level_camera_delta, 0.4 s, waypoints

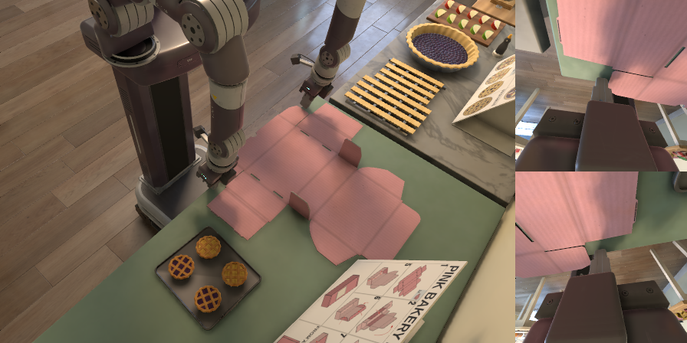R -60 857 577, -17 97 15, -65 1 -76, 0. L 209 856 891, -17 97 15, -65 0 -76, 0. Base. Camera 876, 6 81 58, 100 -7 0

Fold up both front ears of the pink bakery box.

R500506501 L500506500500500500500 B500500500
